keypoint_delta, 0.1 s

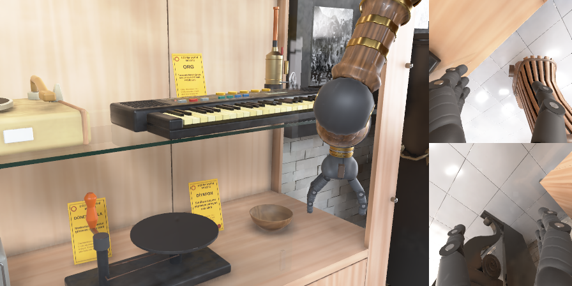R 943 483 1214, 0 100 0, -98 0 20, 126, tips 0 -75 145, 23 74 147, 0 74 147, -23 74 147. L 325 414 998, -2 100 3, 98 3 -22, 116, tips 0 68 145, 23 -66 147, 0 -66 147, -23 -66 147. Camera 1182, 0 23 97, 100 0 0

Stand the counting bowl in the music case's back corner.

R500500500500501500500501500 L518523511463509515502488520t500491500i500511500m500511500r500511500
